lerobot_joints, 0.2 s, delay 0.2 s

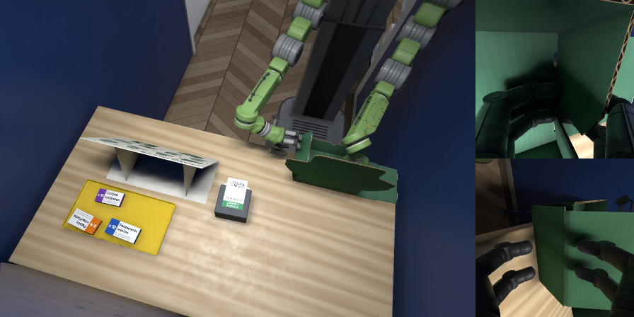R joints 18 4 54 25 94 -124 -63, 531 -145 71, 1 81 -59, 1 59 81, 51, tips 18 -33 133, 18 34 133, -18 33 132, -18 -33 132. L joints -18 10 44 35 19 -115 -36, 552 128 6, 2 34 -94, 3 94 34, 0, tips 20 11 131, 18 -4 128, -18 -6 129, -18 7 130. Torso joints 712. Base. Camera 1112 -249 1101, -42 -9 -90, -24 97 2
{"right_j1.pos": 18.3, "right_j2.pos": 3.8, "right_j3.pos": 54.1, "right_j4.pos": 25.3, "right_j5.pos": 94.5, "right_j6.pos": -123.9, "right_j7.pos": -62.9, "right_grip.pos": 40, "right_thumb_x.pos": 18.5, "right_thumb_y.pos": -32.9, "right_thumb_z.pos": 132.6, "right_index_x.pos": 18.4, "right_index_y.pos": 34.1, "right_index_z.pos": 132.6, "right_middle_x.pos": -18.4, "right_middle_y.pos": 33.2, "right_middle_z.pos": 132.4, "right_ring_x.pos": -18.4, "right_ring_y.pos": -33.3, "right_ring_z.pos": 132.4, "left_j1.pos": -18.2, "left_j2.pos": 9.9, "left_j3.pos": 44.4, "left_j4.pos": 34.6, "left_j5.pos": 18.8, "left_j6.pos": -115.0, "left_j7.pos": -36.1, "left_grip.pos": 0, "left_thumb_x.pos": 20.0, "left_thumb_y.pos": 11.5, "left_thumb_z.pos": 130.9, "left_index_x.pos": 18.4, "left_index_y.pos": -4.1, "left_index_z.pos": 128.3, "left_middle_x.pos": -18.4, "left_middle_y.pos": -5.6, "left_middle_z.pos": 129.1, "left_ring_x.pos": -18.4, "left_ring_y.pos": 7.4, "left_ring_z.pos": 129.7, "t1.pos": 712.4, "forward.pos": 0.0, "left.pos": 0.0, "turn_left.pos": 0.0}

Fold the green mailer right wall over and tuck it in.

{"right_j1.pos": 11.1, "right_j2.pos": -2.0, "right_j3.pos": 59.3, "right_j4.pos": 30.7, "right_j5.pos": 88.4, "right_j6.pos": -118.9, "right_j7.pos": -57.9, "right_grip.pos": 40, "right_thumb_x.pos": 18.5, "right_thumb_y.pos": -33.0, "right_thumb_z.pos": 131.8, "right_index_x.pos": 18.4, "right_index_y.pos": 33.3, "right_index_z.pos": 131.7, "right_middle_x.pos": -18.4, "right_middle_y.pos": 33.3, "right_middle_z.pos": 131.6, "right_ring_x.pos": -18.4, "right_ring_y.pos": -33.4, "right_ring_z.pos": 131.5, "left_j1.pos": -18.8, "left_j2.pos": 11.3, "left_j3.pos": 41.9, "left_j4.pos": 33.1, "left_j5.pos": 16.5, "left_j6.pos": -113.9, "left_j7.pos": -35.1, "left_grip.pos": 0, "left_thumb_x.pos": 18.8, "left_thumb_y.pos": -9.5, "left_thumb_z.pos": 115.1, "left_index_x.pos": 18.4, "left_index_y.pos": 20.3, "left_index_z.pos": 107.7, "left_middle_x.pos": -18.4, "left_middle_y.pos": 20.5, "left_middle_z.pos": 107.6, "left_ring_x.pos": -18.4, "left_ring_y.pos": -20.1, "left_ring_z.pos": 107.2, "t1.pos": 711.5, "forward.pos": 0.0, "left.pos": 0.0, "turn_left.pos": 0.0}
